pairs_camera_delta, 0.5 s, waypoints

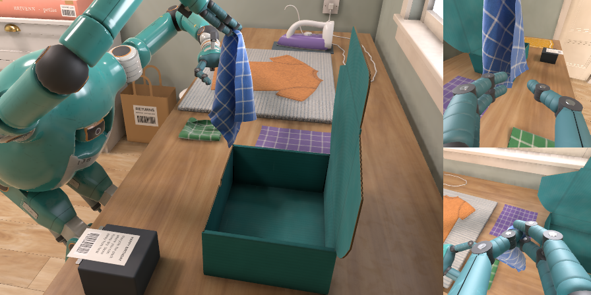R 28 -281 920, 76 48 44, 17 52 -84, 0, tips 0 2 143, 12 2 146, -12 -8 142. L -15 -194 1114, 12 73 -68, -99 8 -10, 30, tips 0 24 146, 12 -23 147, -12 -23 147. Base. Camera 1382, 0 -85 -53

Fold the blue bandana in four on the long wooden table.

R: position x=+0 y=+0 z=+0 grip=+1 thumb thumb_x=+0 thumb_y=+23 thumb_z=-17 index index_x=+0 index_y=-24 index_z=-14 middle middle_x=+0 middle_y=-14 middle_z=-9 | L: position x=+1 y=+1 z=-2 rotation rx=+0.0 ry=-0.1 rz=-0.1 grip=+1 thumb thumb_x=+0 thumb_y=+0 thumb_z=+0 index index_x=+0 index_y=+0 index_z=+0 middle middle_x=+0 middle_y=+0 middle_z=+0
